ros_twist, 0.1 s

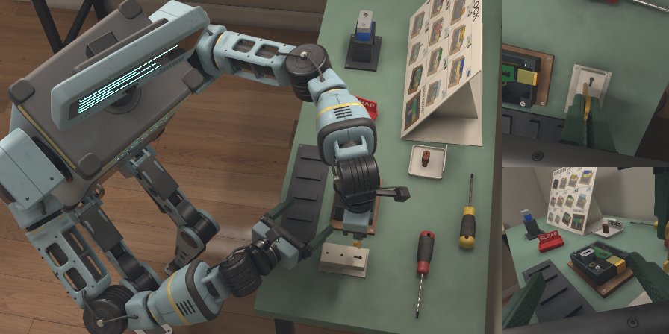R 549 121 941, 2 99 -14, 100 -2 0, 100. L 660 152 956, 2 2 -100, 50 -86 -1, 6. Base. Camera 1153 -528 2355, -45 38 -81, 73 68 -9

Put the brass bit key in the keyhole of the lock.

right_twist: {linear: {x: 0.000, y: 0.000, z: 0.000}, angular: {x: 0.00, y: 0.00, z: 0.00}}
right_gripper: {position: 0.100}
left_twist: {linear: {x: -0.162, y: 0.167, z: 0.079}, angular: {x: 0.00, y: 0.00, z: 0.00}}
left_gripper: {position: 0.000}
cmd_vel: {linear: {x: 0.000, y: 0.000}, angular: {z: 0.00}}
